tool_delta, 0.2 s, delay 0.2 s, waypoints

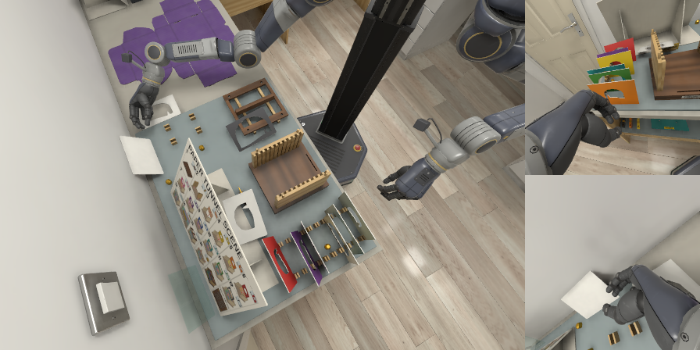R -424 735 448, 20 28 -94, -87 48 -4, 20, tips 15 29 124, 24 64 125, 6 65 125, -10 40 66, -21 39 59. L 355 695 209, -21 97 14, 57 0 83, 12, tips 15 -33 124, 23 -60 125, 6 -60 126, -10 -40 66, -21 -39 60. Base. Camera 813, -1 94 33, 100 1 0

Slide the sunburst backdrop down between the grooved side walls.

R505554506488506513499t500501500m500499500r500500500l500500500 L500500500t500499499i500500501m500500500r500500500l501500499 B500500500
